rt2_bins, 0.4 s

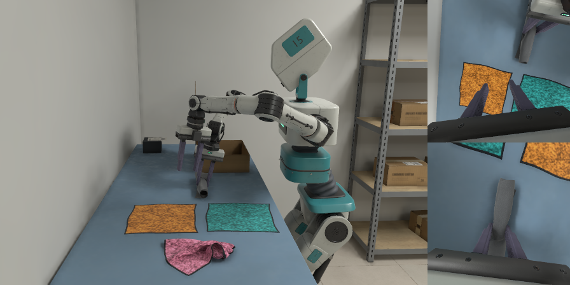R 502 44 27, 21 2 -98, 97 9 21, 33. L 553 244 162, 17 1 -98, -91 -39 -16, 57. Base. Camera 442 1658 611, 1 -97 -24, -100 -1 0

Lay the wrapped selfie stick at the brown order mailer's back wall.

0 120 126 163 127 126 126 204 128 128 128 128 128 128 141 128 128 128
